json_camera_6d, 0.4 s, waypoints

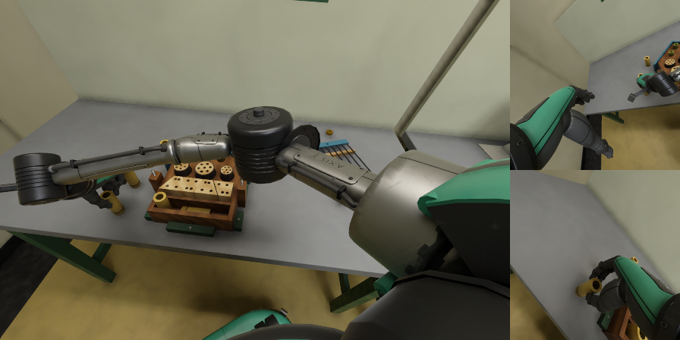R -362 71 508, -5 67 74, -24 -73 65, 22, tips 16 30 124, 24 68 125, 6 66 125, -10 43 56, -22 42 51. L -469 -9 124, -5 67 74, 31 72 -62, 96, tips 15 12 123, 21 -106 124, 4 -106 125, -13 -107 122, -28 -104 102. Base. Head -28 43. Camera 504, 5 -67 -74
{"right": {"position": [-0.362, 0.071, 0.508], "rotation": [-0.971, 0.145, -0.192, -0.236, -0.725, 0.647], "gripper": 0.022, "thumb": [0.016, 0.030, 0.124], "index": [0.024, 0.068, 0.125], "middle": [0.006, 0.066, 0.125], "ring": [-0.010, 0.043, 0.056], "little": [-0.022, 0.042, 0.051]}, "left": {"position": [-0.469, -0.009, 0.124], "rotation": [0.948, -0.205, 0.242, 0.315, 0.715, -0.624], "gripper": 0.096, "thumb": [0.015, 0.012, 0.123], "index": [0.021, -0.106, 0.124], "middle": [0.004, -0.106, 0.125], "ring": [-0.013, -0.107, 0.122], "little": [-0.028, -0.104, 0.102]}, "base": [0.000, 0.000, 0.000], "head": [-0.486, 0.750]}

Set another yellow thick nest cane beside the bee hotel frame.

{"right": {"position": [-0.362, 0.071, 0.508], "rotation": [-0.971, 0.145, -0.192, -0.236, -0.725, 0.647], "gripper": 0.026, "thumb": [0.016, 0.028, 0.124], "index": [0.024, 0.070, 0.125], "middle": [0.006, 0.068, 0.124], "ring": [-0.010, 0.043, 0.056], "little": [-0.021, 0.041, 0.051]}, "left": {"position": [-0.469, -0.008, 0.124], "rotation": [0.948, -0.206, 0.242, 0.315, 0.715, -0.624], "gripper": 0.096, "thumb": [0.015, 0.012, 0.123], "index": [0.021, -0.106, 0.124], "middle": [0.004, -0.106, 0.125], "ring": [-0.013, -0.107, 0.122], "little": [-0.028, -0.104, 0.102]}, "base": [0.000, 0.000, 0.000], "head": [-0.486, 0.750]}
